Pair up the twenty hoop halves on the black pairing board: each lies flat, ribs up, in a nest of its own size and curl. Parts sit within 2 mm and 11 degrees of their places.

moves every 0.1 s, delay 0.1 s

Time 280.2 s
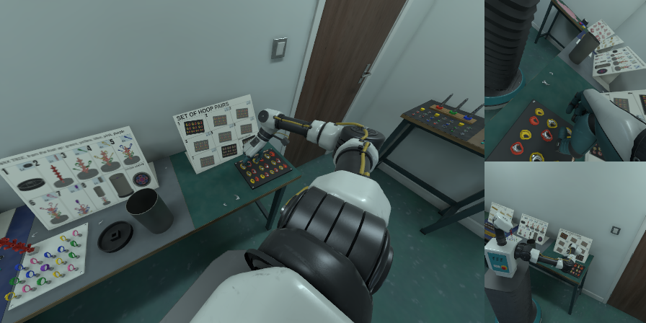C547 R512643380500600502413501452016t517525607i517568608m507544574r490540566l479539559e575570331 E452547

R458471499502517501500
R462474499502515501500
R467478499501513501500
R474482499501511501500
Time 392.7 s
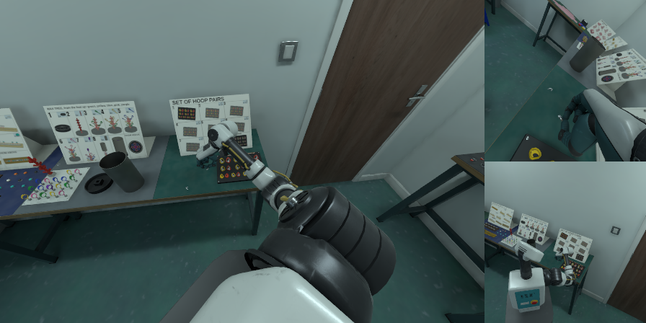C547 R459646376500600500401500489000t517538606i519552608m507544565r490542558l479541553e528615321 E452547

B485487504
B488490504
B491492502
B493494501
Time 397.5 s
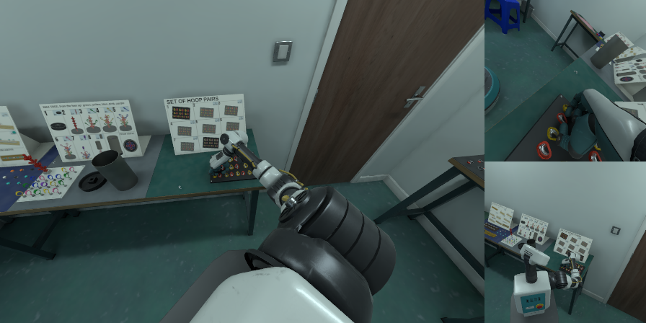C547 R471663379500600500405500470005t518532606i518562607m506543572r490540563l479539557e535614322 E452547

Rr500500502
Ri500502502r500500502
Ri500501502l500500501
R499496499
R499493499i499501502
R499489499
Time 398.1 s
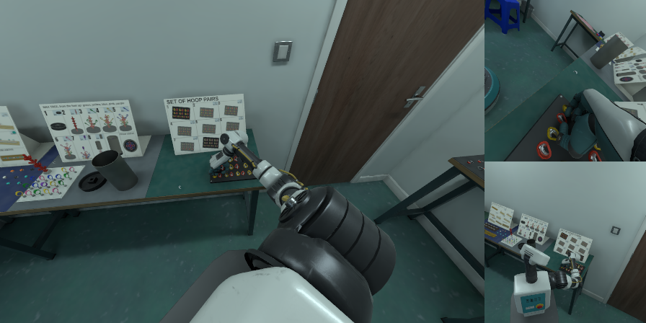C547 R471662379500600500405500470005t518533606i518562608m506544574r490540566l478539559e535614322 E452547

R500486499i500499499
R500488499500504500500i501498499
R500492498500508500500
R499494498500513500500
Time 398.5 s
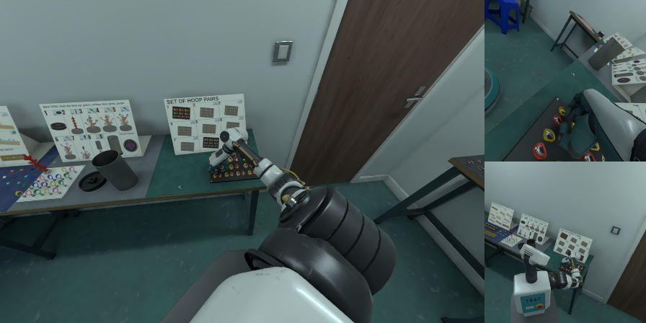C547 R471659379500600500404500471005t518533606i518563609m506544574r490540566l478539559e536613322 E452547

R499493498500516500500
R497491498501518500500
R496492498501519500500
R495493497500520500500
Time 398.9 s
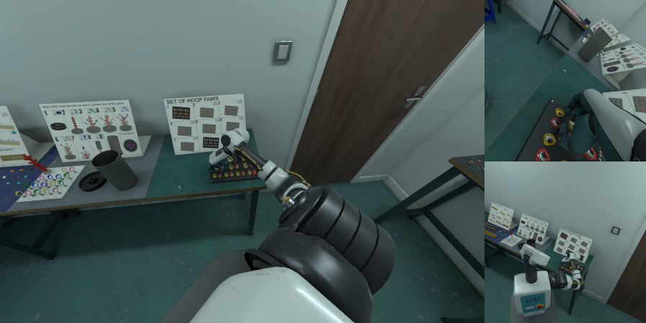C547 R471656379500600500401500489005t518533606i519561608m506544574r490540566l478539559e542614320 E452547

R494493497500520500500
R493493497501520500500
R492494497501520500500
R492495497500520500500
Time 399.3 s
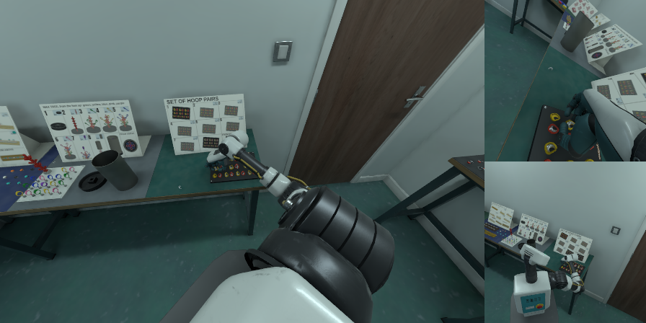C547 R468654378500600500401500517005t518533606i519561608m506544574r490540566l478539559e543617316 E452547

R492495497500520500500
R491496497501520499500
R491496497501520499500
R490496497500520499500
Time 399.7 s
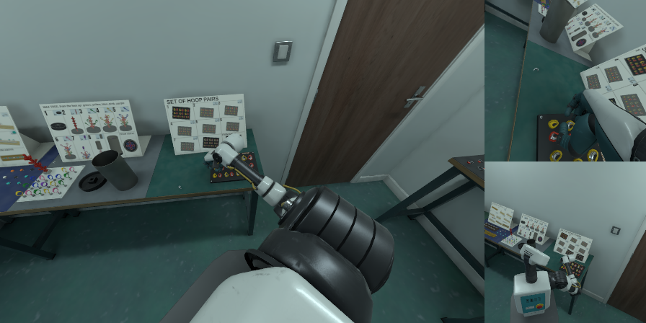C547 R465652378500600501412500547005t518533606i519561608m506544574r490540566l478539559e539622310 E452547

R491496497500520499500
R490497497501519499500
R490497497501520500500
R490497496500520500500
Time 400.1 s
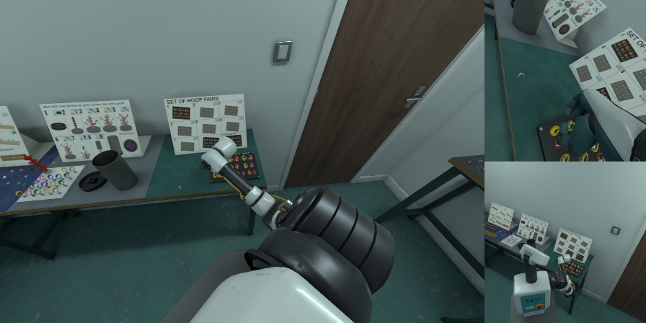C547 R462651377501600500426501567005t518533606i519561608m506544574r490540566l478539559e529626303 E452547

R490497496500519499500
R493498497501512499500
hold
R500499499
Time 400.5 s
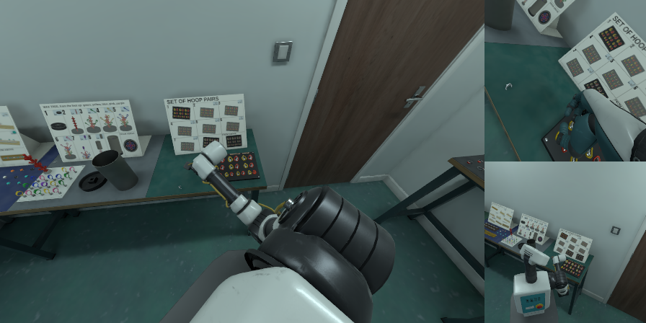C547 R458651376501600500446501584005t518533606i519561608m506544574r490540566l478539559e518629298 E452547

hold
hold
R495498498500508500500
R491497497500516500500
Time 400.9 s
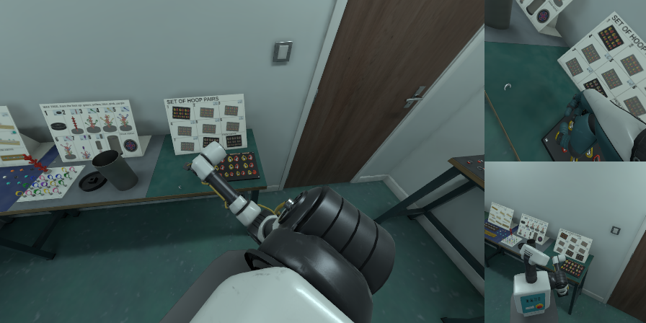C547 R458651376502600501448500585005t518533606i519561608m506544574r490540566l478539559e518629297 E452547

R488497496500520499500
R488497496500520499500
R488498496500520499500
R488498496500520500500
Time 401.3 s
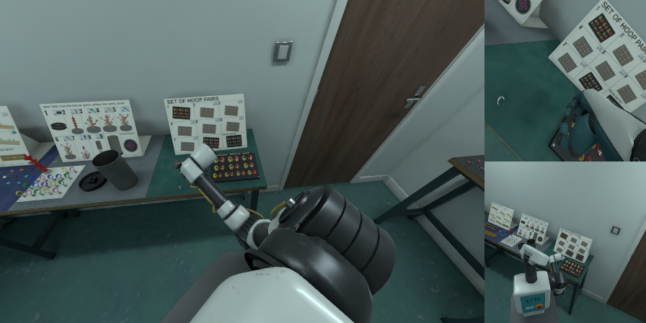C547 R454650375502600500470501595005t518533606i519561608m506544574r490540566l478539559e508629293 E452547

R487498495500520500500
R487498495500520499500
R487498494500520499500
R486498494501520500500
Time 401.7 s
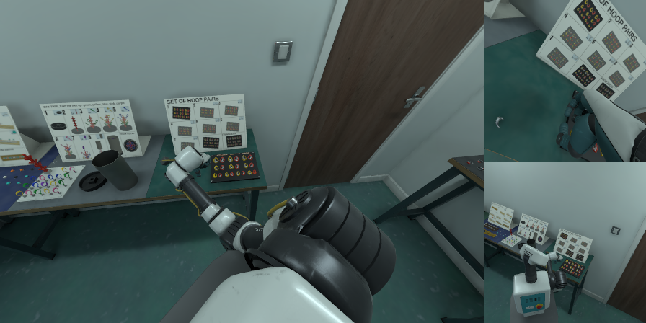C547 R449650374502600498498502600005t518533606i519561608m506544574r490540566l478539559e496626290 E452547

R485498493501520500500
R484498492500520500500
R484499491500520500500
R483500490500520500500
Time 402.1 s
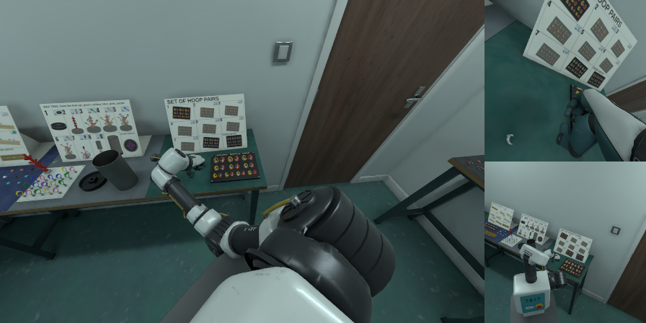C547 R444650372502600499523501597005t518533606i519561608m506544574r490540566l478539559e487622289 E452547

R481500487501519500500
R480501485501519501500
R478504482501519501500
R476506480501517501500
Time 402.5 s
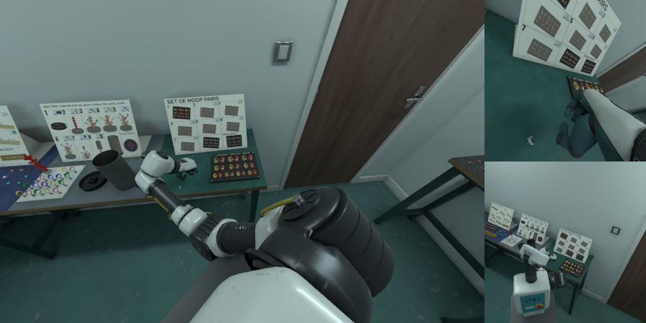C547 R436651367501600499551501586005t518533606i519561608m506544574r490540566l478539559e478616289 E452547

R478510481501513500500
R483514484501508500500
R490512490
R496508495500501501500
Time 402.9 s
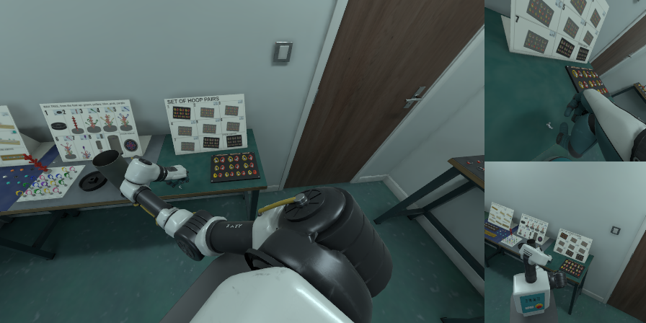C547 R427656360501600500567500574005t518533606i519561608m506544574r490540566l478539559e471610288 E452547

hold
hold
hold
hold
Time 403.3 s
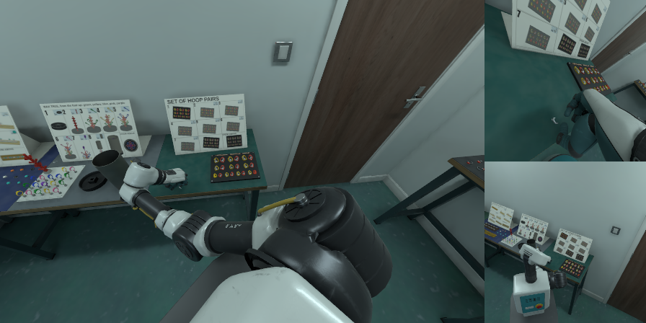C547 R426658359500600500568500574005t518533606i519561608m506544574r490540566l478539559e470610288 E452547

hold
R500505499500501500500
R500512500
R501514500500502500500
R501512500
R500509499
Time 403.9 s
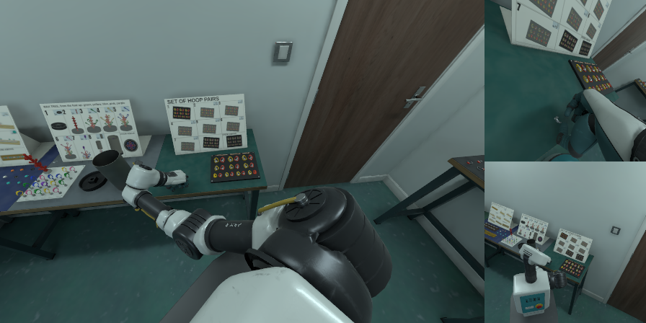C547 R426662360500600500568500573005t518533606i519561608m506544574r490540566l478539559e470610289 E452547

R500507499
R500504499
R500503499
hold
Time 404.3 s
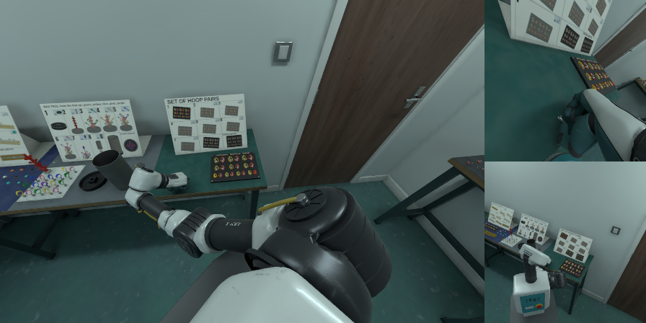C547 R426666360500600500569500572005t518533606i519561608m506544574r490540566l478539559e470609290 E452547

hold
Rt500504500i500495500
hold
Ri500495500
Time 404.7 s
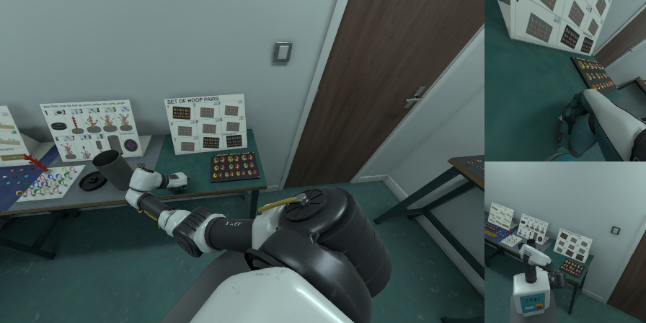C547 R426666360500600500569500572002t518534606i518560608m506544574r490540566l478539559e470609290 E452547

Rt500502500i501495500
Ri501495500
Rt500502500i501495500
Rt500502500i500496500
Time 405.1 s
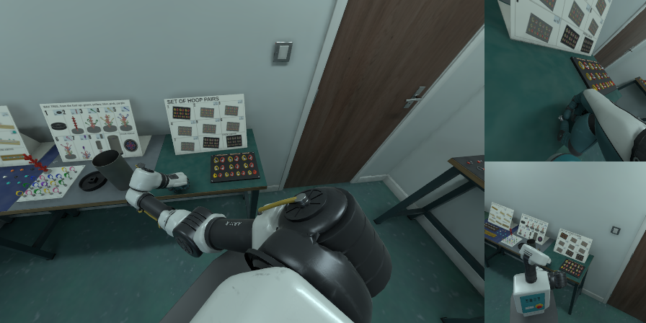C547 R426666360500600500569500572000t518537606i519554608m506544574r490540566l478539559e470609290 E452547

Rt500503500
R500500497500500499500t500504500i499500500
Rt500501499i500498499
Rt500502498i501496498m500500497r500500498l501501498
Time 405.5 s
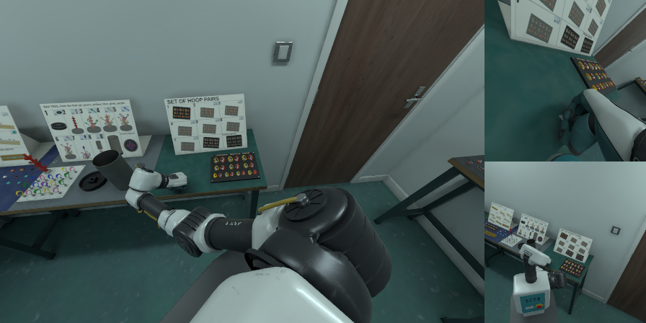C547 R426666360500600500569500572000t518539607i519553608m506544574r490540566l478539559e470609290 E452547

Ri501496498r500500497l501501497
Rt500503498i501496498m500500497
Rm500500497r500500497l500500498
Rm500500497r500500497l500500498
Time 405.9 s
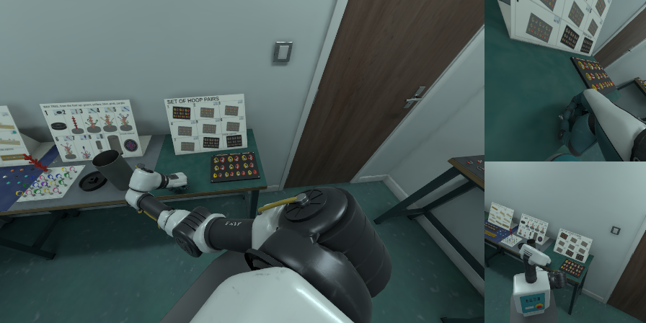C547 R426666360500600500569499572000t518538606i519552608m506544571r490540563l479539557e470609290 E452547

Rm500500497l500500498
R500499498
R500498498m500500497r500501498l500501498
R500495498
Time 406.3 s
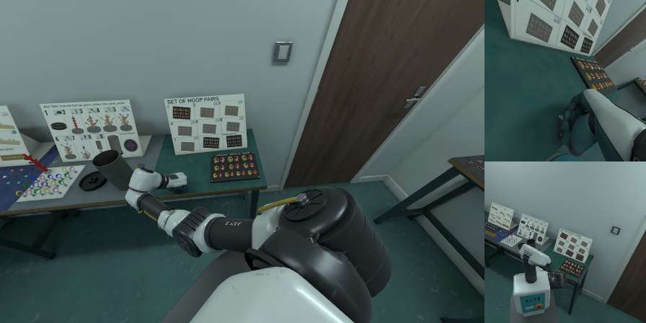C547 R426666360500600500569500572000t518538606i519552608m506544568r491540560l479540555e470609290 E452547

R500492498i500497499
R500490499t500503498i500498499r499501500
R500489499m500500501l500500501
R500490499m500500502r500501501
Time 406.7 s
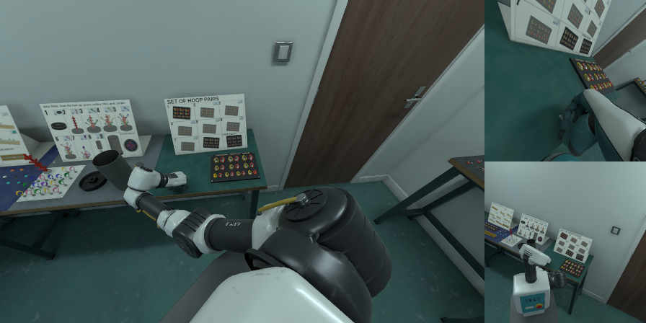C547 R426664360500600500569500572000t518538606i519552608m506544566r490541559l478540553e470609289 E452547

Rr500500501
hold
hold
R502495501500497500500
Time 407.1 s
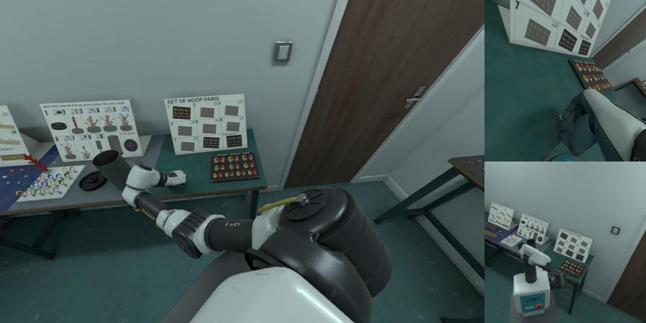C547 R426662360500600500569500572000t518539606i519552608m506544567r490541560l478540554e470609289 E452547

R503492504500494500500
R506490508500490500500
R507489511500487500500
R510490515500483500500
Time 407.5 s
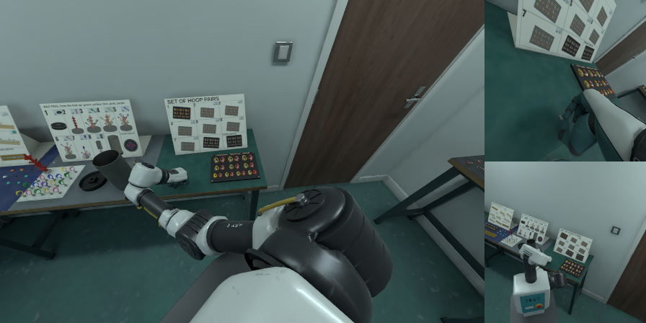C547 R428660362500600500562500579000t518539606i519552608m506544567r490541560l478540554e472611289 E452547

R512490520501481500500
R514491522501480500500
R513491522500480500500
R513492522500480500500
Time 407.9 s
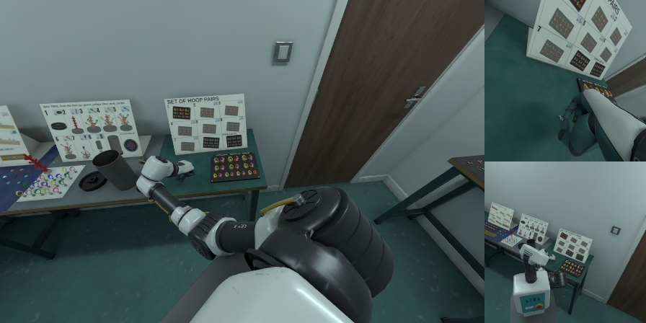C547 R433657371500600500539500592000t518539606i519552608m506544567r490541560l478540554e478616290 E452547

R514493522500479500500
R514493522500479500500
R515493521501480500500
R517493520501480501500
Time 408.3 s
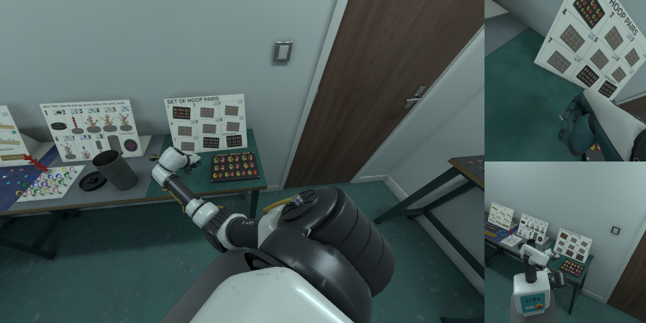C547 R437655379501600500514500599000t518539606i519552608m506544567r490541560l478540554e486619294 E452547

R518493519500480501500
R520494518500480500500
R522495516500480500500
R525495513500479500500
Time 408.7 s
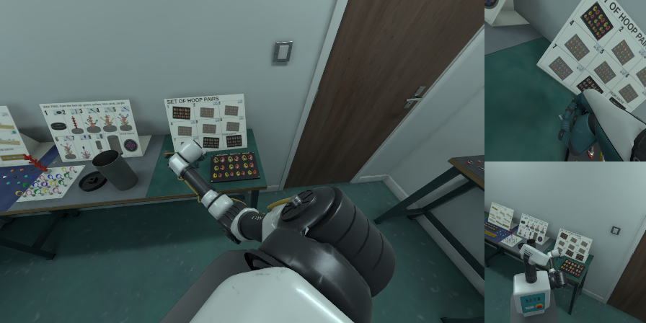C547 R445653388500600500483500598000t517539606i519552608m506544567r490541560l478540554e496622301 E452547

R526495510500480500500t501502500i501497499l501500501
R527495508500480500500
R528496506500480500500
R528497504500480501500t500502499i500497498
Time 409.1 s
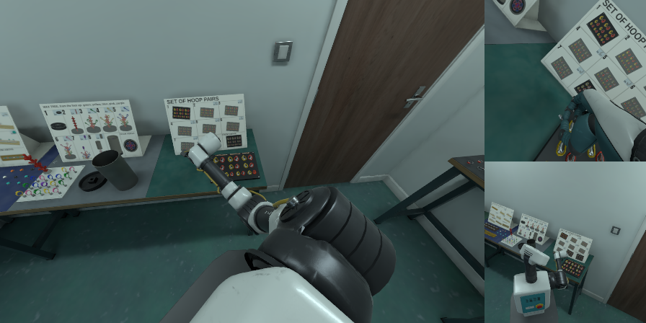C547 R456652393501600500455500589000t518539607i520552608m506544568r490541560l479540555e510623307 E452547

R529497502500480501500
R530497500500480500500t500503498
R529497498500480500500
R529498497500480500500t501504498i501497498l500500499
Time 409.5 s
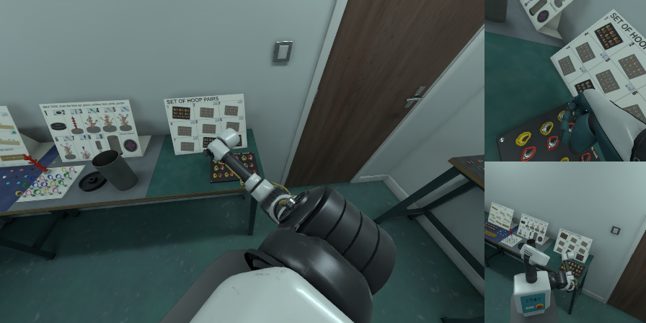C547 R467651394501600501432500573000t518539607i519552608m506544568r490541560l479540555e529621313 E452547

R530498496500479500500i501496498m500500499r500501499
R530499495499480500500
R530499494499480500500t500504498m500500498r500501498l500500499
R529499493499480501500
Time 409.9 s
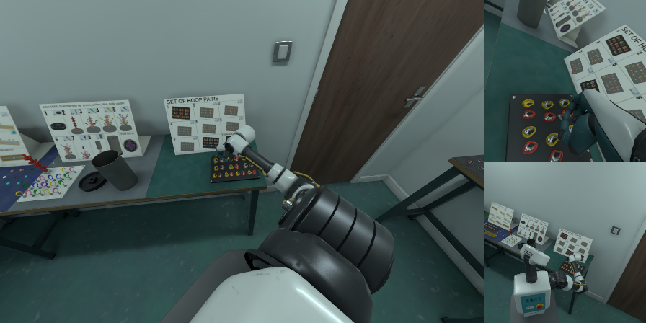C547 R479651392501600501414500551000t518539607i519552608m506544567r490542559l478540554e548613318 E452547

R529499493500480501500
R529499493500480500500
R530500493499480500500
R530501493499480500500
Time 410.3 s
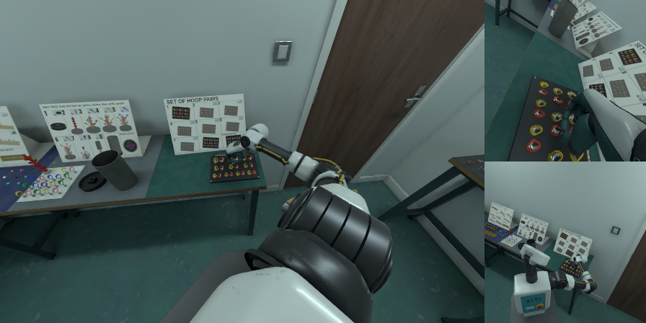C547 R491652390500600501403500525000t518539607i519552608m506544566r490542558l478540553e564599323 E452547

R531501493499479500500
R530501493500479500500
R530502493500480500500
R528504493499481500500
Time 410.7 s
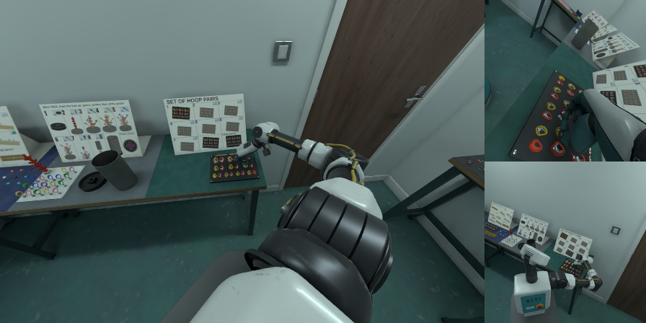C547 R503653387500600501400500496000t518539607i519552608m506544566r490542558l478540553e571587326 E452547

R526505494499482500500
R519506495500485500500
R514507496500488499500
R508505496499492499500
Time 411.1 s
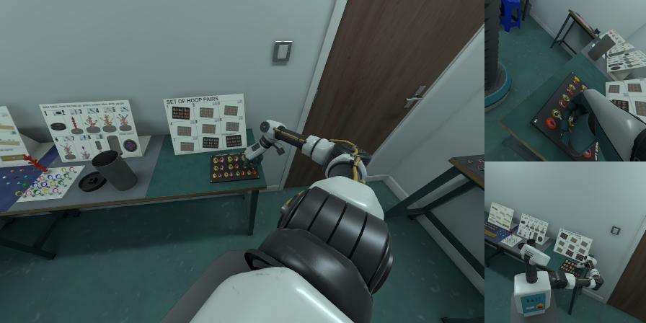C547 R513656385500600501404500473000t518539607i519552608m506544566r490542558l478540553e572584327 E452547

R504502498
R501500498500499500500
hold
hold
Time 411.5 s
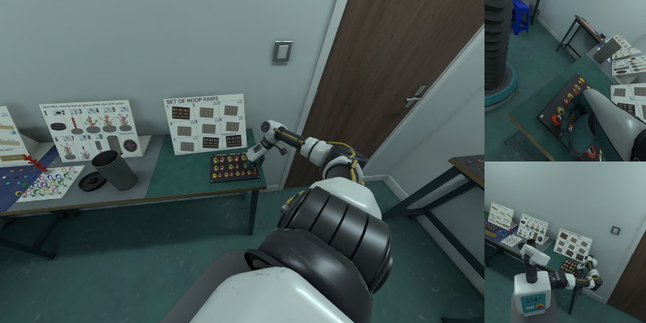C547 R515657385500600500405500468000t518539607i519552608m506544566r490542558l478540553e570586327 E452547

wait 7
R499503499
R499507498
R498509498
R499508498
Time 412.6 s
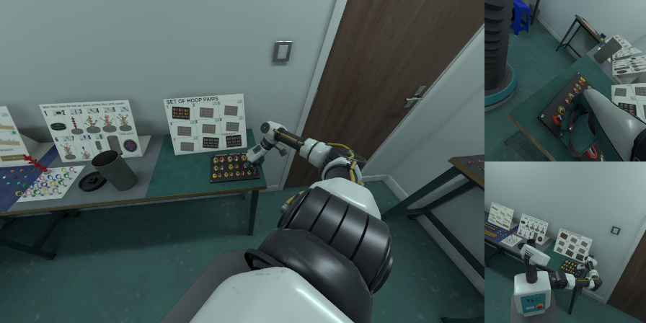C547 R515658385500600500405500468000t518539607i519552608m506544566r490542558l478540553e570588327 E452547

R499506499
R499504499
R499501499
hold
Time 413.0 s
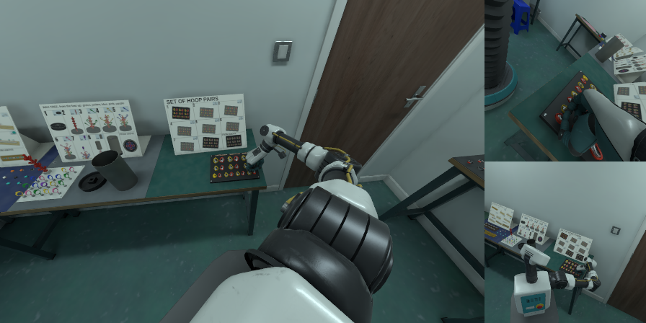C547 R514662385500600500405500468000t518539607i519552608m506544566r490542558l478540553e568591326 E452547

hold
R500499499t500502499i500498499
Rt500500499i500499500
Rt500498500i500502500
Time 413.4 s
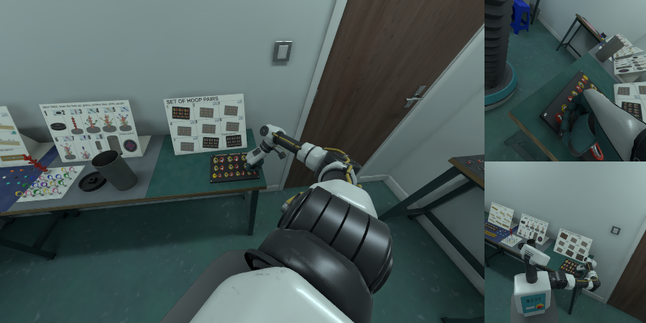C547 R514662385500600500405500468000t518539607i519552608m506544566r490542558l478540553e568591326 E452547

Rt500495500i500505500
Rt500493502i499511500m500500502r500500502l500500502
Rt500496500i498511500m500500505r500499504l500500503
Ri498509500m500500506r500499504l500500503
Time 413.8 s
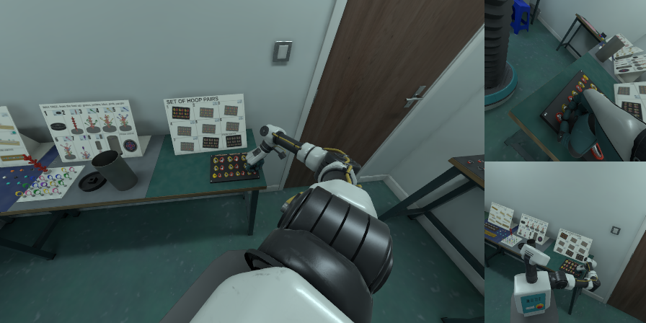C547 R515662385500600500405500468001t518534607i519556608m506544566r490542558l478540554e568591326 E452547

Rm500500506r500500503
Ri500499500r500500502l500500502
Ri500497500r500500502
Rm500500501r500500502
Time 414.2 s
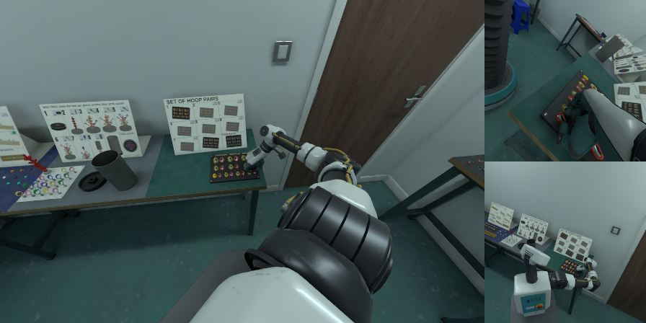C547 R514662385500600500405500468006t518533606i517565608m506544573r490542563l478540557e568591326 E452547

Ri500498500m500500501r500500502l501500501
Rr500499501
Rt500498500i500501500r500499501
R500496498r500499501l500499501
R500493498
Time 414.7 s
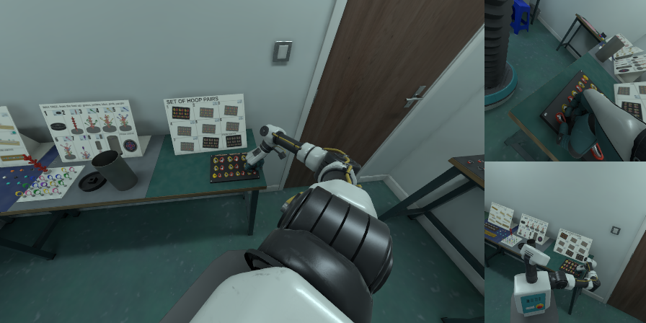C547 R515662385500600500405500468006t518532606i518562608m506543574r490541565l479540558e568591326 E452547

R500488499
R498484499
R494480500
R489476500500501500500
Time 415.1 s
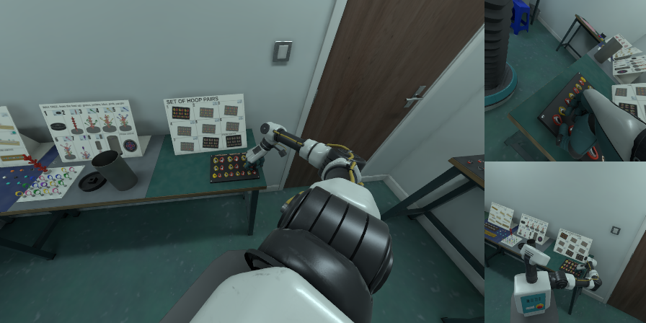C547 R514658385500600500405500468007t518531606i518563608m506544574r490540566l478539559e570588326 E452547

R479471502500502500500
R471466503500502500500
R463464504500502500500
R460464504500503500500
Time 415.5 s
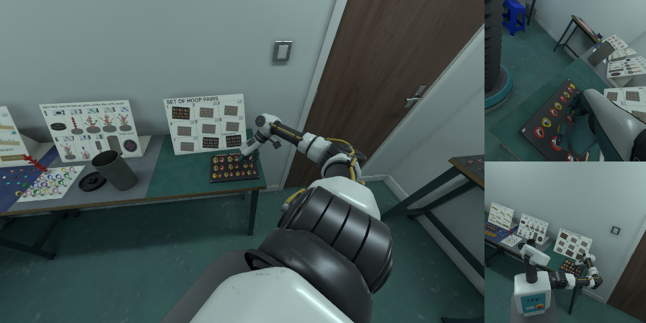C547 R505646386500600500404500470007t518531606i518563608m506544574r490540566l478539559e569585329 E452547

R458463505500503500500
R458463505500503500500
R459464505501503500500
R459464504
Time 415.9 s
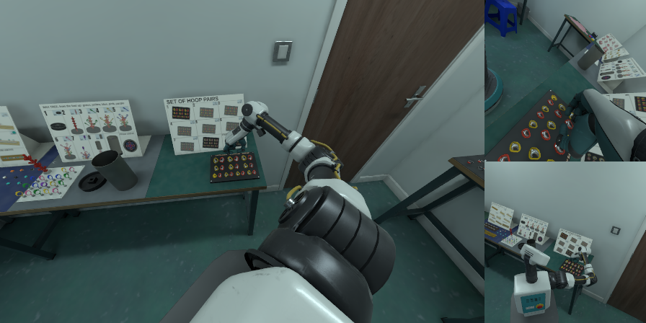C547 R489632388500600500403500474007t518531606i518563608m506544574r490540566l478539559e558592332 E452547

R463466503501502500500
R468471503500502500500
R476478502500502500500
R483484501
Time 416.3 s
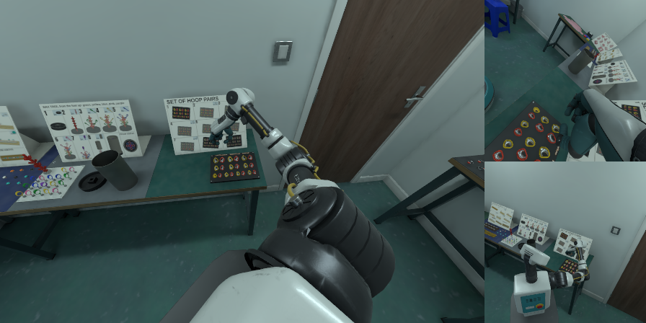C547 R475620390500600501403500477007t518531606i518563608m506544574r490540566l478539559e541596335 E452547

R491490500
hold
hold
hold
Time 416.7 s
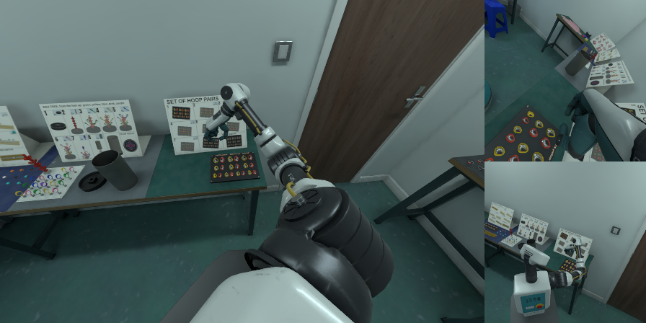C547 R472617391500600501403500478007t518531606i518563608m506544574r490540566l478539559e534596336 E452547

hold
hold
B502502500
B504505499
B508508498
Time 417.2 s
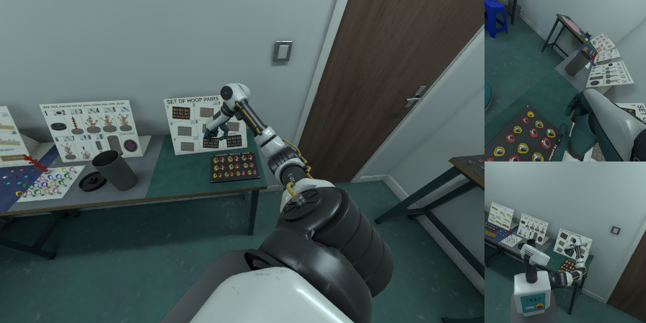C547 R471617391500600501403500478007t518531606i518563608m506544574r490540566l478539559e534596336 E452547

B511512497
B514516496
B517519495
B521522494
